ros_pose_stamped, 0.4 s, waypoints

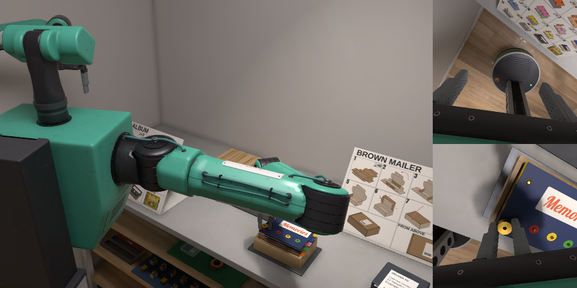R 318 -506 97, 0 0 -100, 19 -98 0, 20. L 454 212 471, 0 0 -100, 0 -100 0, 110. Base. Camera -703 -574 893, 87 20 -44, 22 -98 0
right_pose: {position: {x: 0.3177, y: -0.5057, z: 0.0971}, orientation: {x: 0.996, y: 0.094, z: -0.002, w: 0.000}}
right_gripper: {position: 0.0204}
left_pose: {position: {x: 0.4539, y: 0.2118, z: 0.4706}, orientation: {x: -1.000, y: 0.000, z: 0.001, w: 0.000}}
left_gripper: {position: 0.1100}
base: {forward: 0.0000, left: 0.0000, turn_left: 0.000}

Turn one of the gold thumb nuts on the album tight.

right_pose: {position: {x: 0.3177, y: -0.5064, z: 0.0980}, orientation: {x: 0.938, y: -0.348, z: -0.003, w: 0.004}}
right_gripper: {position: 0.0105}
left_pose: {position: {x: 0.4540, y: 0.2116, z: 0.4705}, orientation: {x: -1.000, y: 0.000, z: 0.002, w: 0.000}}
